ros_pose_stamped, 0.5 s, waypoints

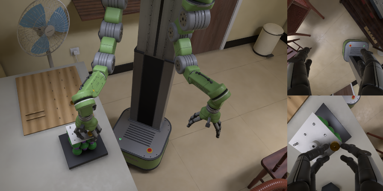R 606 -83 980, 0 0 -100, -12 99 0, 29, tips 18 -23 146, 18 22 147, -18 22 146, -18 -24 147. L 334 411 987, 0 0 -100, 0 -100 0, 126, tips 18 74 147, 18 -74 147, -18 -74 147, -18 74 147. Base. Camera 1144 318 1993, -65 -19 -74, -37 93 8
right_pose: {position: {x: 0.6062, y: -0.0825, z: 0.9795}, orientation: {x: 0.058, y: -0.998, z: 0.000, w: 0.001}}
right_gripper: {position: 0.0294}
right_thumb: {thumb_x: 0.0183, thumb_y: -0.0230, thumb_z: 0.1464}
right_index: {index_x: 0.0184, index_y: 0.0225, index_z: 0.1466}
right_middle: {middle_x: -0.0184, middle_y: 0.0218, middle_z: 0.1465}
right_ring: {ring_x: -0.0184, ring_y: -0.0240, ring_z: 0.1467}
left_pose: {position: {x: 0.3339, y: 0.4114, z: 0.9868}, orientation: {x: -1.000, y: 0.000, z: 0.001, w: 0.000}}
left_gripper: {position: 0.1261}
left_thumb: {thumb_x: 0.0184, thumb_y: 0.0740, thumb_z: 0.1466}
left_index: {index_x: 0.0184, index_y: -0.0741, index_z: 0.1465}
left_middle: {middle_x: -0.0184, middle_y: -0.0741, middle_z: 0.1465}
left_ring: {ring_x: -0.0184, ring_y: 0.0741, ring_z: 0.1465}
base: {forward: 0.0000, left: 0.0000, turn_left: 0.000}

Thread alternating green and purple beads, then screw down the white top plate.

right_pose: {position: {x: 0.5948, y: -0.0673, z: 0.9793}, orientation: {x: 0.582, y: -0.813, z: 0.000, w: 0.001}}
right_gripper: {position: 0.0301}
right_thumb: {thumb_x: 0.0183, thumb_y: -0.0231, thumb_z: 0.1464}
right_index: {index_x: 0.0184, index_y: 0.0223, index_z: 0.1463}
right_middle: {middle_x: -0.0184, middle_y: 0.0221, middle_z: 0.1465}
right_ring: {ring_x: -0.0184, ring_y: -0.0230, ring_z: 0.1467}
left_pose: {position: {x: 0.3338, y: 0.4112, z: 0.9869}, orientation: {x: -1.000, y: 0.000, z: 0.001, w: 0.000}}
base: {forward: 0.0000, left: 0.0002, turn_left: 0.000}
